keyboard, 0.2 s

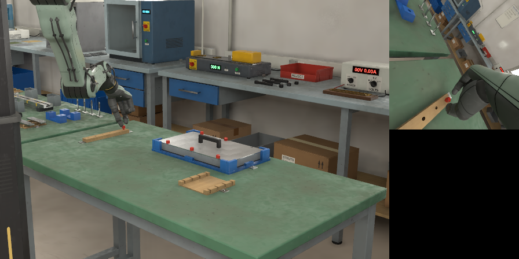R -299 572 2297, 23 97 -8, 30 0 95, 14, tips 19 33 149, 20 80 150, 8 53 90, -13 49 79. Base. Camera 624, 0 26 97, 100 0 0

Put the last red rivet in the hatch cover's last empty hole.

> f11 x6 thumb 0 2 0 index 1 -4 0
